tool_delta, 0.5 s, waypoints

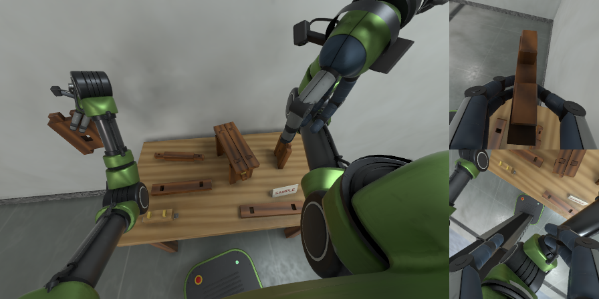R 126 180 193, -22 96 -17, 73 28 63, 66, tips 0 -42 145, 12 41 147, -12 41 147. L -522 390 430, -65 73 -19, -27 0 96, 20, tips 0 19 144, 12 -18 145, -12 -18 146. Base. Camera 1578, 0 78 63, 100 0 0

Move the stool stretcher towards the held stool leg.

R564439449602500435501t500500500i500501500m500501500 L501500499501500500485t500479491i500519491m500518493 B500499500
